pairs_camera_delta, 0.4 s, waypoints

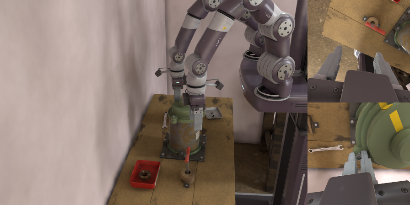R 113 -19 1586, 5 87 48, 1 48 -87, 12. L 153 69 1209, 5 87 48, -9 -48 87, 66. Base. Camera 1728, -5 -87 -48

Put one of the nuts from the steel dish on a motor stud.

R: position x=+0 y=+1 z=+0 rotation rx=+1.6 ry=+25.2 rz=+13.9 grip=-12 | L: position x=+0 y=+0 z=+0 | base forward=+0 left=+0 turn_left=+0.0
